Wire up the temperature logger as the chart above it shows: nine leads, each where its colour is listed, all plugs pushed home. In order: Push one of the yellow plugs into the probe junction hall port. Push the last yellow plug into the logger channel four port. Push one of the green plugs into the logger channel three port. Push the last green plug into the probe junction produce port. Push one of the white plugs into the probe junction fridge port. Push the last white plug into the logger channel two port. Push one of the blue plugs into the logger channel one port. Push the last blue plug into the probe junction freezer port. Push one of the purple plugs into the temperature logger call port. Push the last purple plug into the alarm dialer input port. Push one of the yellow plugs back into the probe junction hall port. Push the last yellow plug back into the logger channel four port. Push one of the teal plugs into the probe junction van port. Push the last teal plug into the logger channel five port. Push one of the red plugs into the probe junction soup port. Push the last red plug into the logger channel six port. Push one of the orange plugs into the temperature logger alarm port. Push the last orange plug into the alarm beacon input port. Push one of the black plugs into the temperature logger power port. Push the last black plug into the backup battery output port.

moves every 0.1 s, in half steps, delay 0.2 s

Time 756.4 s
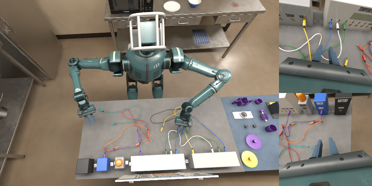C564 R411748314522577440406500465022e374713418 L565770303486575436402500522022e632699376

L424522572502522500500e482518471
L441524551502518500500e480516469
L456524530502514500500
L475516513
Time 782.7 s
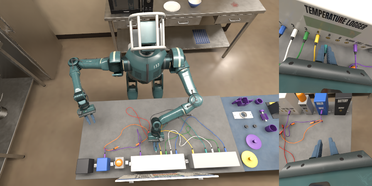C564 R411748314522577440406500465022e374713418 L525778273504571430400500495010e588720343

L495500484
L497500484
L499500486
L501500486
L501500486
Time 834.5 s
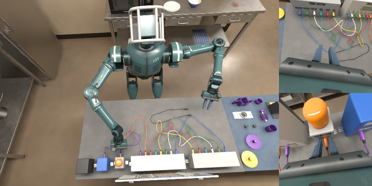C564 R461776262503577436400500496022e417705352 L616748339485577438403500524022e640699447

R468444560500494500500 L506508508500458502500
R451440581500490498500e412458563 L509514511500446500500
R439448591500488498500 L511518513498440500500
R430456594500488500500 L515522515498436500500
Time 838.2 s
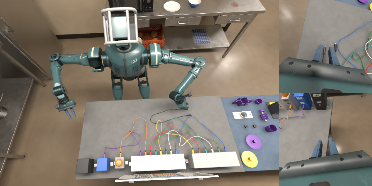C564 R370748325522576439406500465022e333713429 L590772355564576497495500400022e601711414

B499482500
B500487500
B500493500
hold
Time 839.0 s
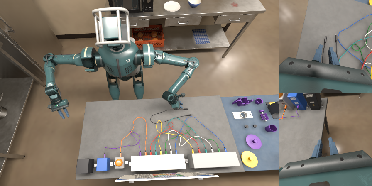C564 R362748324522576439406500465022e325713429 L581772355564577497495500400022e592711413

hold
L514512499
L526522497
L536534498500498500500
L540538498
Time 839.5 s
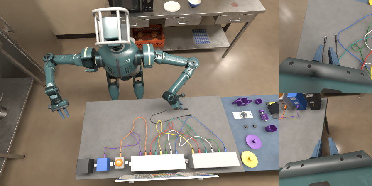C564 R361748324522576439406500465022e325713429 L583774355564577497495500400022e592711414

L538542498500498500500
L534540498
L526538499
L520532499
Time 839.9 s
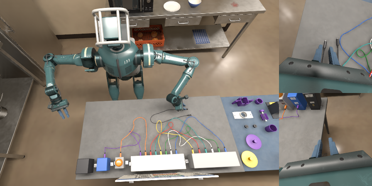C564 R361748324522576439406500465022e325713429 L591782354564576498497500400022e592712415

L514524499
L510514499
L504508500
hold
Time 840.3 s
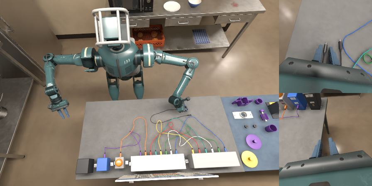C564 R361748324522576439406500465022e325713429 L595788354564576498497500400022e592713415

hold
L502502500500500500479
hold
hold
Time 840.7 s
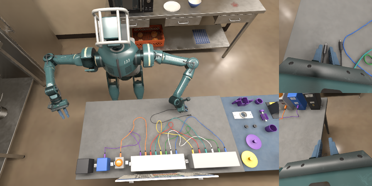C564 R361748324522576439406500465022e325713429 L595788354565576498497500400019e592713415

hold
hold
hold
hold
hold
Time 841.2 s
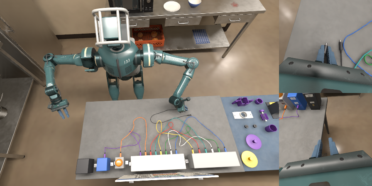C564 R361748324522576439406500465022e325713429 L595788354565576498497500400010e592713415

L496474496500504498500
L489442489500512498500
L469410478498522496500
L448392471498530494500
L426388464498536492500
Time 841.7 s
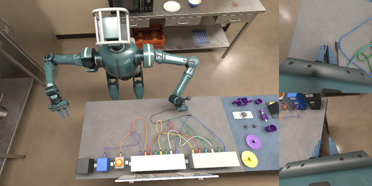C564 R362748324522576439406500465022e325713429 L592778352565575492488500401010e593710417

L412392459498540492500
L402398456498542492500
L400402458498544492500e489494443
L396404458496546492500
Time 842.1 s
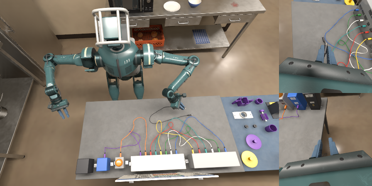C564 R361748324522576439406500465022e325713429 L575755344564572473461500408010e592709413

L394406460494546492500
L392410462494546494500
L392408464494546494500
Re500500502 L392408466494546496500e468460430
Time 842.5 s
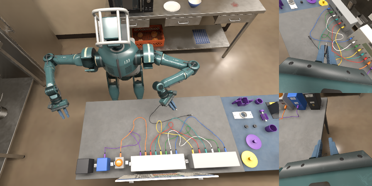C564 R361748324522576439406500465022e325713429 L555737336557568453436500423010e589708402

L390408468492548496500e469428442
L390406470490550495500e466412456
L391406472490550495500e466428462
L393406474490550497500
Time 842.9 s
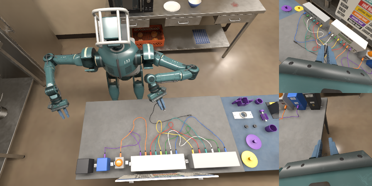C564 R361748324522576439406499465022e325713429 L529715328537562431412500453010e581694385

L393404478490550497500
L395400480488550497500
L395396482488550499500
L397394486488550501500
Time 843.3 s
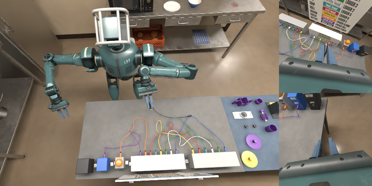C564 R361748324522576439406500465022e325713429 L507695323511557419401500487010e573684377

L400392488486550501500e465462482
L404388493486550503500
L408386497486548503500
L416390499486544505500
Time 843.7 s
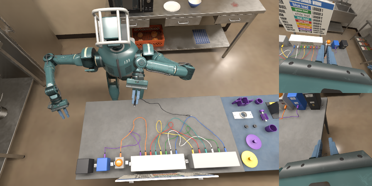C564 R361748324522576439406500465022e325713429 L486673321480550416403500523010e565676372

L424394502488542505500
L436400504490538507500
L446410505490532507500
L454418505490526505500
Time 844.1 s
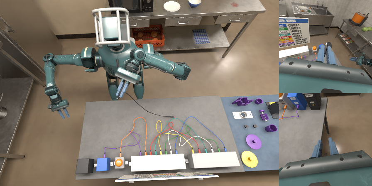C564 R361748324522576439406500465022e325713429 L469650321453542422414500551010e556671368

L460424508492522506500
L467432508494520506500
L471436508494518506500
L475440509496516506500
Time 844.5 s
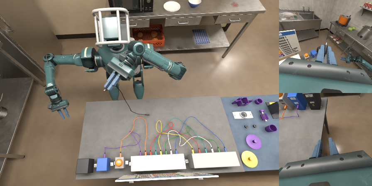C564 R361748324522576439406500465022e325713429 L461636322440537428423500564010e550667367

L479444509496514504500
L481444509496512504500
L481444509496512506500
L483444509496510506500
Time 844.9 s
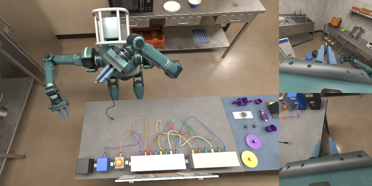C564 R361748324522576439406500465022e325713429 L455622324431532435432500573010e542661366

L485442509496510504500
L485438511496510504500
L487434513496508506500
L489424513496508506500
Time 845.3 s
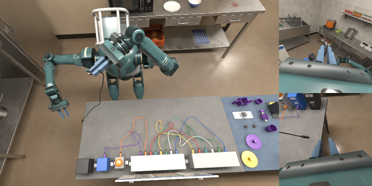C564 R361748324522576439406500465022e325713429 L452610326425528440438500578010e535656368

L491418516496508506500
L493422516496504506500
L497430514496502506500
L500458508
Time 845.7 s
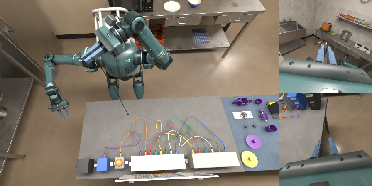C564 R361748324522576439406500465022e325713429 L450594329421524444442500581010e526647374

hold
hold
hold
hold
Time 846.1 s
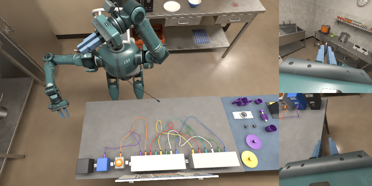C564 R361748324522576439406500465022e325713429 L450588330420522444442500582010e522644377

L500498502
hold
hold
L500500500
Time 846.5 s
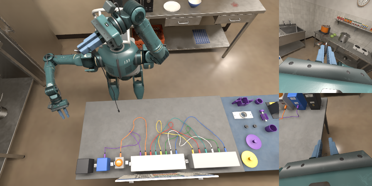C564 R361748324522576439406500465022e325713429 L450588330420522444442500582010e523644377

hold
hold
hold
hold
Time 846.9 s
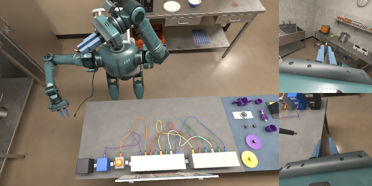C564 R361748324522576439406500465022e325713429 L450588330420522444442500582010e523644377

hold
hold
hold
hold
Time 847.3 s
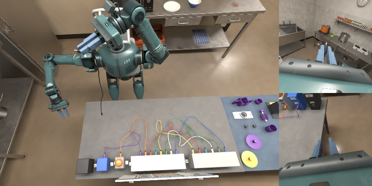C564 R361748324522576439406500465022e325713429 L450588330420522444442500582010e523644377

hold
hold
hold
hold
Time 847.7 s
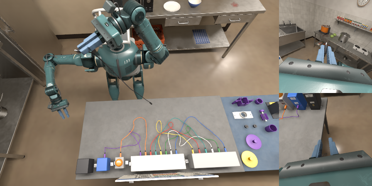C564 R361748324522576439406500465022e325713429 L450588330420522444442500582010e523644377

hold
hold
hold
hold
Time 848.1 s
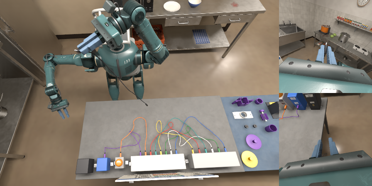C564 R361748324522576439406500465022e325713429 L450588330420522444442500582010e523644377

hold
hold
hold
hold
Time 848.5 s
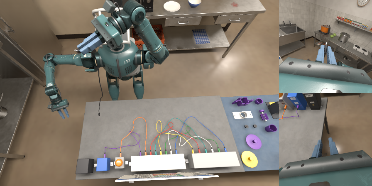C564 R361748324522576439406500465022e325713429 L450588330420522444442500582010e523644377

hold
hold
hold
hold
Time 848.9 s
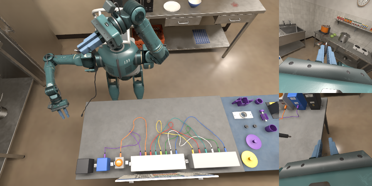C564 R361748324522576439406500465022e325713429 L450588330420522444442500582010e523644377

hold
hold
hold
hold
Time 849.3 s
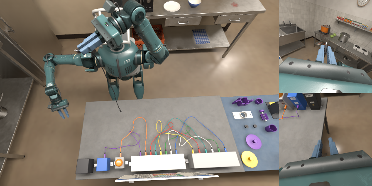C564 R361748324522576439406500465022e325713429 L450588330420522444442500582010e523644377

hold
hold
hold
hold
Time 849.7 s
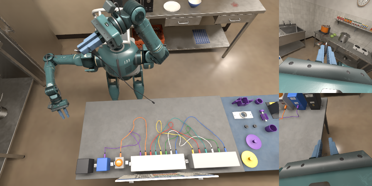C564 R361748324522576439406500465022e325713429 L450588330420522444442500582010e523644377

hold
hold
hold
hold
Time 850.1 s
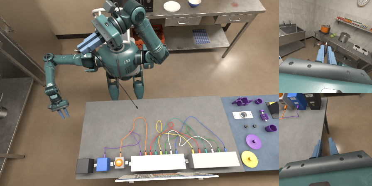C564 R361748324522576439406500465022e325713429 L450588330420522444442500582010e523644377

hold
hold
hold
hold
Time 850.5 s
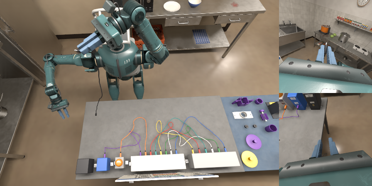C564 R361748324522576439406500465022e325713429 L450588330420522444442500582010e523644377

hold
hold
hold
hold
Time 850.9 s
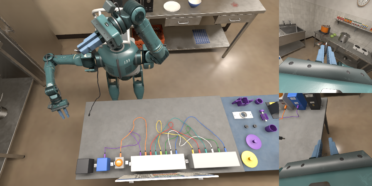C564 R361748324522576439406500465022e325713429 L450588330420522444442500582010e523644377

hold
L506520500
L510542499
L514550497
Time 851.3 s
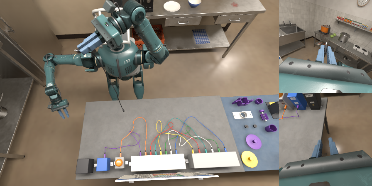C564 R361748324522576439406500465022e325713429 L450589330420522444442500582010e524645376

L510546499
L506540500500498498500
L506538498
L508536496
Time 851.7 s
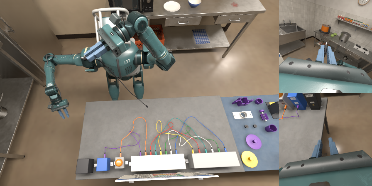C564 R361748324522576439406500465022e325713429 L452599330421522443442500581010e533652371

L510536497
L508536496502498498500
L508534496
L508536496502498498500
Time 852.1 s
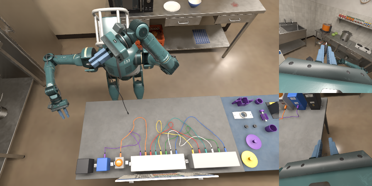C564 R362748324522576439406500465022e325713429 L454607329422523442441500581010e538657368

L508536496
L508536494502498498500
L508536494
L508536494502496498500
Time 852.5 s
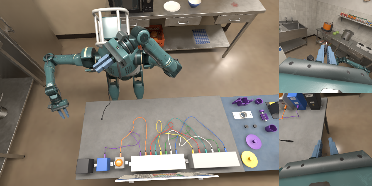C564 R361748324522576439406500465022e325713429 L456614328423524441440500580010e543662367

L508538492502496498500
L508540492500496498500
L510544493502496498500
L511550491502494496500
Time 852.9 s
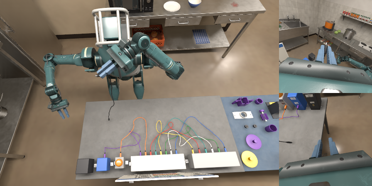C564 R361748324522576439406500465022e325713429 L458622327424525440438500578010e547666366

L513558487502494496500
L515568485504492494500
L517578481506490494500
L519590475506488494500
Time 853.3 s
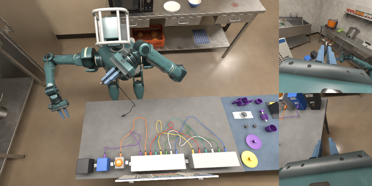C564 R361748324522576439406500465022e325713429 L460634324428528437434500575010e553672365

L522602469506484492500
L524618463511480491500
L526630459513476489500
L529636454515474489500
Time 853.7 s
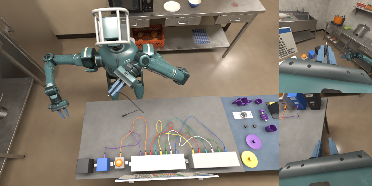C564 R361748324522576439406500465022e325713429 L465656318437535431426500567010e559681366

L529636452515474489500
L529638450517472491500e508542496
L529636450517470491500e502538494
L529638450519470491500e495542490
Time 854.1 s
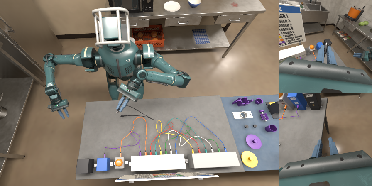C564 R361748324522576439406500465022e325713429 L471684309454547424414500552010e563691365

L527638451519470491500e487544485
L527638449518470493500e485546485
L525636451518470495500e481546483
L525638451518470495500
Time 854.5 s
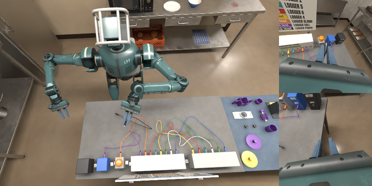C564 R361748324522576439406500465022e325713429 L477713298474559423405500532010e561700363

L525638451518472495500
L523640451518472497500
L523638451516474499500
L521636451514478499500e465552490
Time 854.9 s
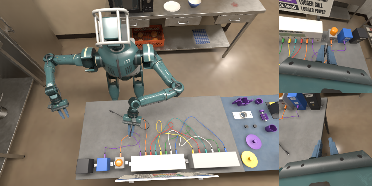C564 R361748324522576439406500465022e325713429 L482743288492569428401500511010e555712359

L519630447512480501500e462548492
L515612447508486500500e460542492
L511592449506490500500e460534492
L509560454
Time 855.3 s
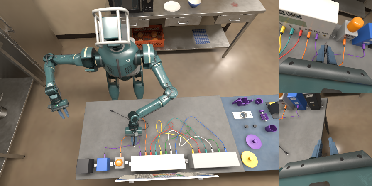C564 R361748324522576439406499465022e325713429 L486770278502576435400500497010e547722357

L504532462
L501512478
hold
hold
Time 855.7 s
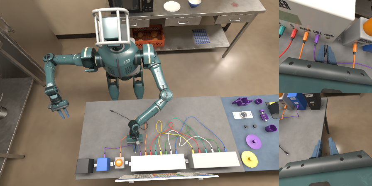C564 R361748324522576439406500465022e325713429 L488779270504576436400501495010e541726356

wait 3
L500498498
hold
hold
L500498500
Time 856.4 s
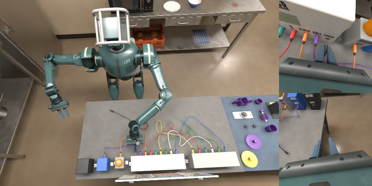C564 R361748324522576439406500465022e325713429 L487779270504576435400500495010e541726356

hold
hold
L498500494502500502500
L499502488504500502500
L499500486504500500500
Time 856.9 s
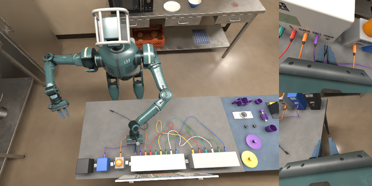C564 R361748324522576439406500465022e325713429 L487778270503576436400500495010e540725356

L499500486
L499498486
L501500484
L501500486
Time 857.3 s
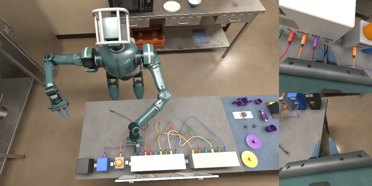C564 R361748324522576439406500465022e325713429 L487779267503578437400500495010e538725355

L501496486
L501492480
L501490476
L501490476
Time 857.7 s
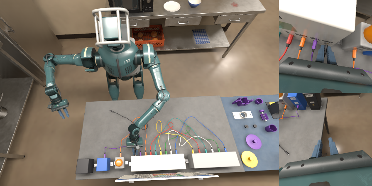C564 R362748325522576439406500465022e325713429 L487779265503579438400500495010e535725354

hold
L502492494
L502496502
L500496504
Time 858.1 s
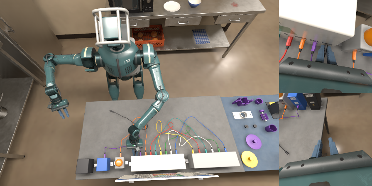C564 R362748325522576439406500465022e325713429 L487779264503579439400500495010e535725354

hold
hold
L500496504500500500512
hold
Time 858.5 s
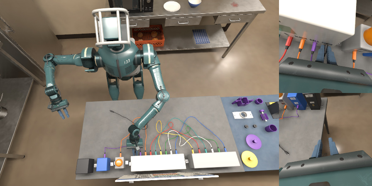C564 R361748324522576439406500465022e325713429 L487779264503578437400500495010e536725354

hold
hold
R500500500500502500500 L502498502
R502502500500514500500 L507480516500502500500
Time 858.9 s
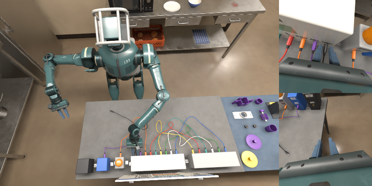C564 R361748324522576439406500465022e325713429 L487779265503578437400500495022e536725354

R504504498500530500500 L516458533500504500500
R512508497500546500500 L537446556498506500500
R516512497500558500500 L558446573500508500500
R520516495500564500500 L576452582500508500500
